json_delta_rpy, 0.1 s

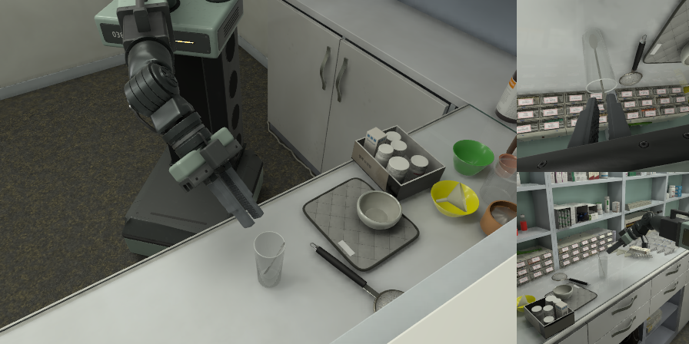R 667 448 166, 32 68 -66, -91 42 0, 13. Camera 1046 564 685, -67 -18 -72, -24 97 -2

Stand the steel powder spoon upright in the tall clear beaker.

{"arm": {"position": {"x": -6.0, "y": -12.6, "z": 8.8}, "rotation": {"roll": 2.5, "pitch": -1.0, "yaw": 0.0}, "grip": 0.48}}
